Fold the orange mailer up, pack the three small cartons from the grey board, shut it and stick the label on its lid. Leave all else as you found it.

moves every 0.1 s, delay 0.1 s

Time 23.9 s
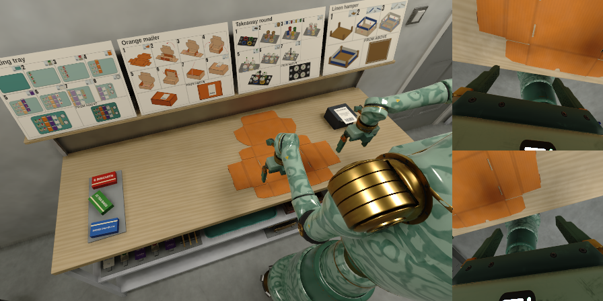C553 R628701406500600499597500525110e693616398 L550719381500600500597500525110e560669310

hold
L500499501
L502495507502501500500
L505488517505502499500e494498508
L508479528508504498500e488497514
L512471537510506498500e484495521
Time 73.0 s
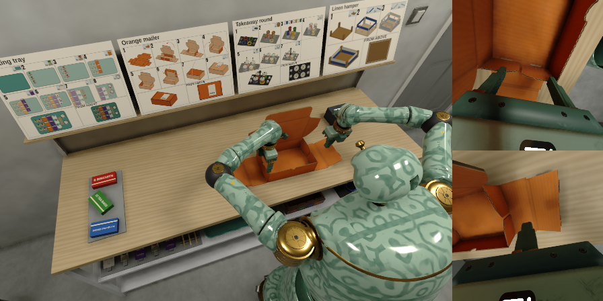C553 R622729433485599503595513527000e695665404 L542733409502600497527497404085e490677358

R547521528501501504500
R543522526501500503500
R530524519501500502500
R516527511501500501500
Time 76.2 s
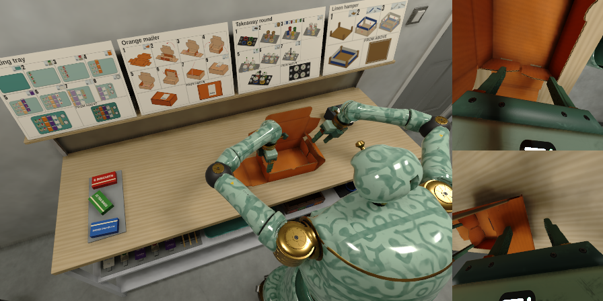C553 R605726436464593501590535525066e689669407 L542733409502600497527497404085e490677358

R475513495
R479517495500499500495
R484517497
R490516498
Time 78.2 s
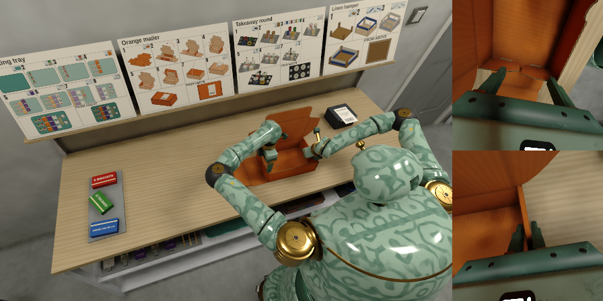C553 R598743433495584555596488526016e664665413 L542733409502600498527497404085e490677358

R504510503
R504511502499500498497
R503513502499500498497
R503515502
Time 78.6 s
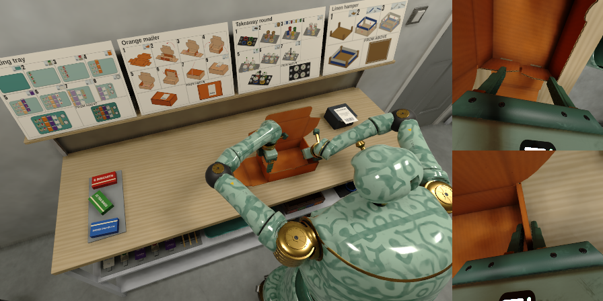C553 R598745433495584555596488527016e664667413 L542733409502600497527497404085e490677358

R503515502
R503517502
R503517502
R502517503501500499506
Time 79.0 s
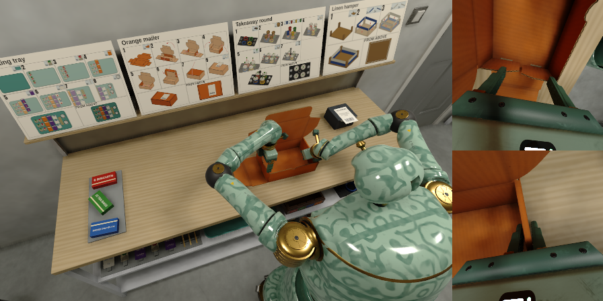C553 R598746433496585553596488526017e663667413 L542733409502600498527497404086e491677358

hold
hold
hold
R503514504503499497510 L501510501
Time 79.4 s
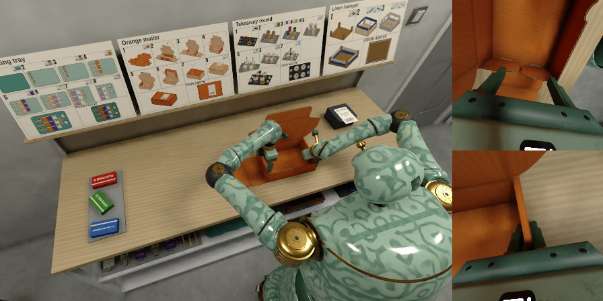C553 R598747433497585552596488526017e663668413 L542733409502600497527497404086e490677358

R505513504504499495504 L502506501501500501500
L503499501
L501491501501498500460
L491484501501491499460
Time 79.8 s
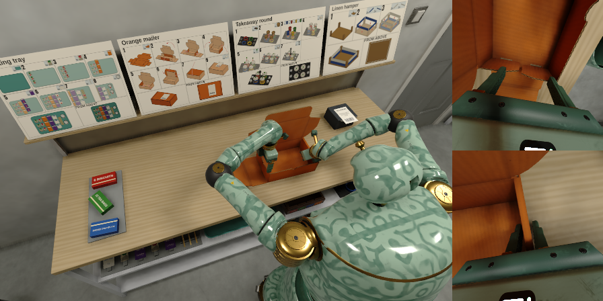C553 R599747433499585553595484527021e662667413 L542733409501600497527497404086e491676359

L478482502501483498460
L471489503500475496460
L469496503500471496460
R503512504 L468501503500469496487
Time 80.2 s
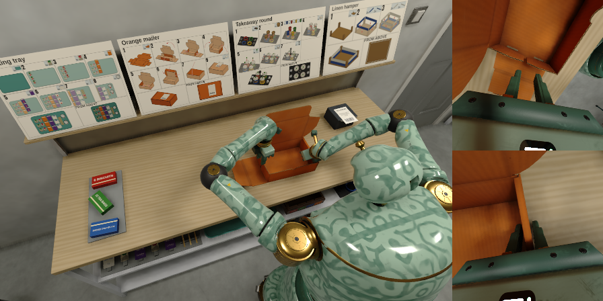C553 R599747433500585553595484527021e662667413 L533727409505600499552497415000e484672352

L468503502500469496500
L469507501499469496500
L469510500499469496500
L470512500500469496500
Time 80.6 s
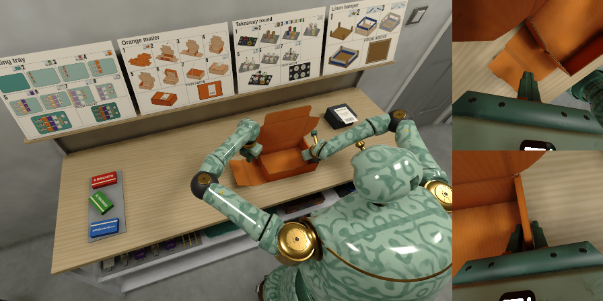C553 R599747433500585553595484527021e662667413 L520728408511599503584493446000e478673343

R503511504 L470513499500469496500
R503508504 L470514499500470496500
R503505504 L470514499500470496500
L472514499500469496500
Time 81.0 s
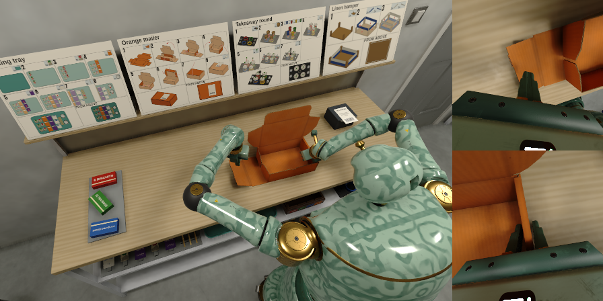C553 R599747433500585553595483527021e662667413 L507733407514599509598487488000e473675334

L474515499500471496500
L481519499500479497500
L488523500500487498500
L496527501
